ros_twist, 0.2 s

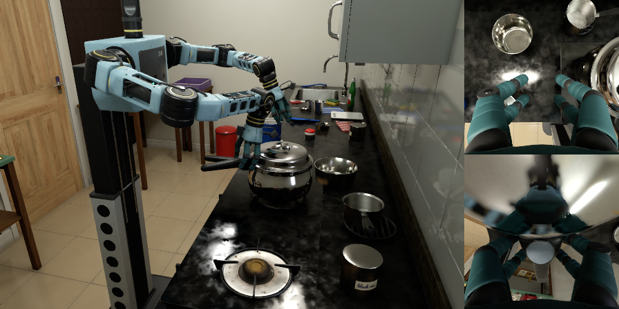R 457 -73 254, -23 -11 -97, 49 -87 -1, 53, tips 19 -35 131, 19 35 131, -19 29 131, -19 -31 131. L 555 229 325, 40 -1 -91, -2 -100 0, 40, tips 19 28 131, 19 -28 131, -19 -29 131, -19 28 131. Base. Camera 697 -1137 735, -24 89 -38, 97 25 -1

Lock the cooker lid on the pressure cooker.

right_twist: {linear: {x: 0.000, y: -0.002, z: 0.032}, angular: {x: 0.00, y: 0.00, z: 0.00}}
right_gripper: {position: 0.054}
right_thumb: {thumb_x: 0.000, thumb_y: 0.000, thumb_z: 0.000}
right_index: {index_x: 0.000, index_y: 0.000, index_z: 0.000}
right_middle: {middle_x: 0.000, middle_y: 0.000, middle_z: 0.000}
right_ring: {ring_x: 0.000, ring_y: 0.000, ring_z: 0.000}
left_twist: {linear: {x: 0.000, y: 0.000, z: 0.000}, angular: {x: 0.00, y: 0.00, z: 0.00}}
left_gripper: {position: 0.040}
left_thumb: {thumb_x: 0.000, thumb_y: 0.000, thumb_z: 0.000}
left_index: {index_x: 0.000, index_y: 0.000, index_z: 0.000}
left_middle: {middle_x: 0.000, middle_y: 0.000, middle_z: 0.000}
left_ring: {ring_x: 0.000, ring_y: 0.000, ring_z: 0.000}
cmd_vel: {linear: {x: 0.000, y: 0.000}, angular: {z: 0.00}}
